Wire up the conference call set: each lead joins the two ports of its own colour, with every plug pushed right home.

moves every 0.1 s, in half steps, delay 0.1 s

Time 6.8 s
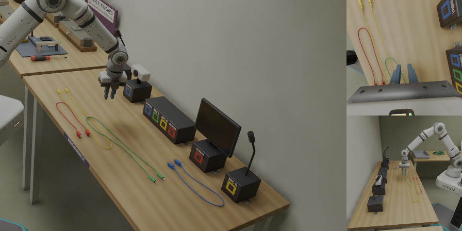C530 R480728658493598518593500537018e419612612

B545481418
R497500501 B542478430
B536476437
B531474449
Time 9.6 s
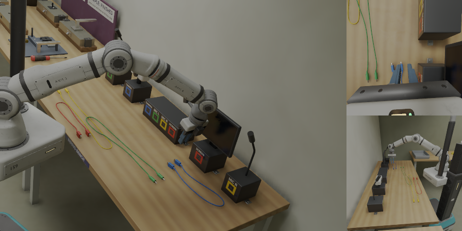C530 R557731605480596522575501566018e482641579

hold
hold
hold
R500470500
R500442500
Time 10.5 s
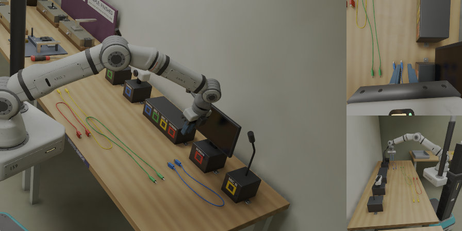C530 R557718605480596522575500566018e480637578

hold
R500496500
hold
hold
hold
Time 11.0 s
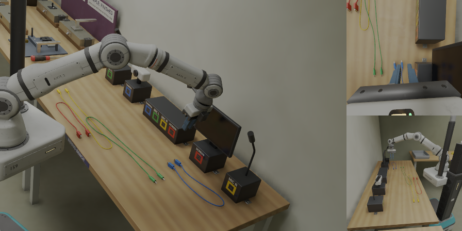C530 R557715605480595523575500566018e479636578

R500528494500498500500
R499556485
R500584478500498500500
R500592477500496500500
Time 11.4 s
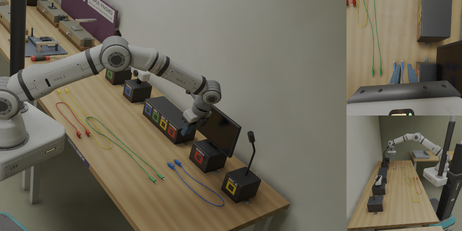C530 R557722603480595522575500567018e480637578

R500582478
R500564483498498499500
R500540489
R500522496
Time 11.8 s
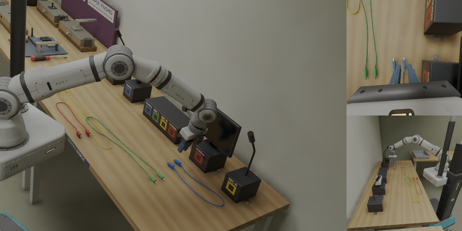C530 R557739599479595522573500568018e484644576

R499510497
hold
hold
hold
hold
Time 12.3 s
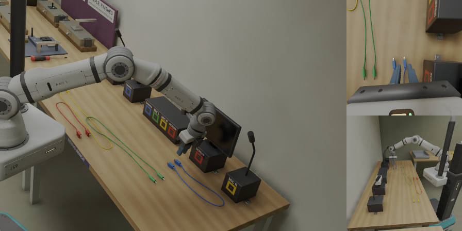C530 R557741599480596521573500568018e485645576

R496520499510498491500
R491540496517496483500
R488546493517496483500
R491538496515496484500
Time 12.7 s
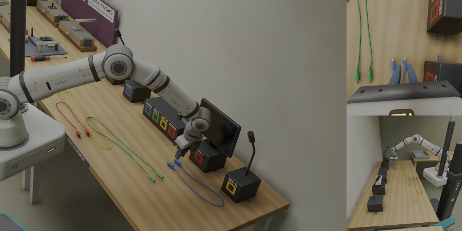C530 R556746598486595528572490569018e484643574

R496532499
R498524499504500495500
R502514505510500491500
R505508508517500483500
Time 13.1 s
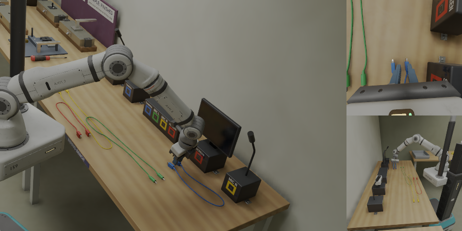C530 R555751598493594534570480569017e484642572

R509508510520498480500
R509510510520500482500
R507512509512500490500
R505512508503500499500
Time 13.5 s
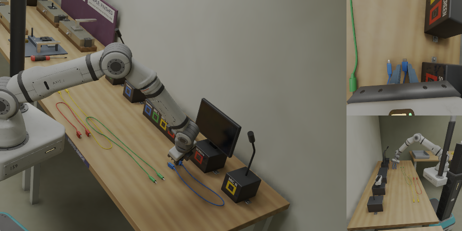C530 R557752600505588547566461565018e482640569

R505512508486500514500
R505510508472500530496
R507510509463500537497
R506510507461500537500
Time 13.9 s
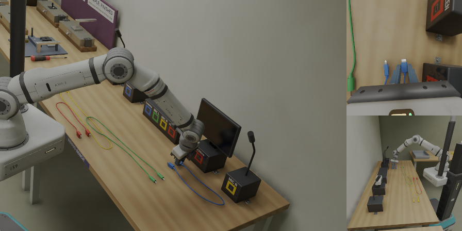C530 R558754601493593536569479569017e485644572

R504510501474500524500
R502512501490500509492
R504512506496500505492
R504512506498498506492
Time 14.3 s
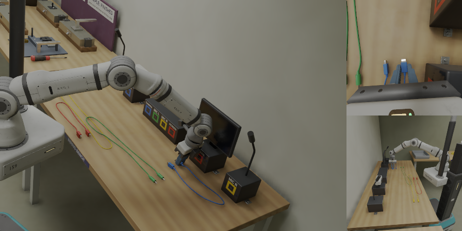C530 R558755601482596522571497570017e488654577

hold
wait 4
R498484510
R493456519
R485424529497504501500
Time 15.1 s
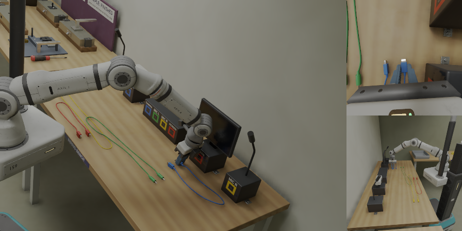C530 R558754601480596522572499570016e488653578

R475412538498512499500
R461438547500534500500
R453466557502554501500
R448486566502564501500
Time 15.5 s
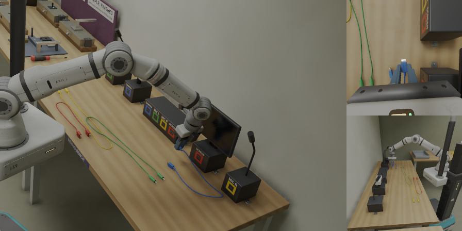C530 R553740609483596523580500561016e482641581

R448494566502568501500
R450500565502568501500
R450500565502568501500
R449500562502568501500
